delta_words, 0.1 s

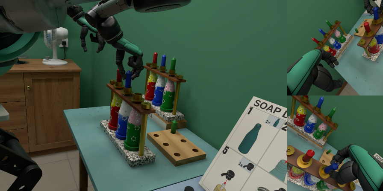R -36 175 746, 4 100 3, 89 -6 45, 12, tips 15 32 124, 23 60 125, 6 59 125, -11 42 56, -22 42 51. L -216 128 991, 1 100 1, -100 1 -7, 39, tips 15 -20 125, 24 -74 125, 6 -74 125, -10 -41 66, -22 -39 59. Base. Camera 435, 3 31 95, 100 -9 0

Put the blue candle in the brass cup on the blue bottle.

R down 5 close 12t502511497i500494498m500495498r500500500l501500500 L right 0 close 1t500501500i500500500m500500500r500500500l500500500 B500500500
